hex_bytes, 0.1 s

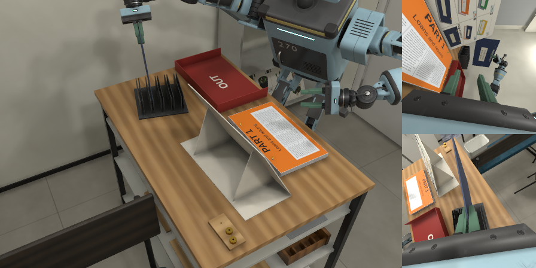R -227 707 1325, 18 79 -58, -97 6 -22, 2. L 375 841 1140, -96 17 20, -12 -97 22, 40. Base. Camera 1020, 0 66 75, 100 0 0

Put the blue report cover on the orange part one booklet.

8B973C78D85B8D1836FEF7FB8878637767E687AA27800800800
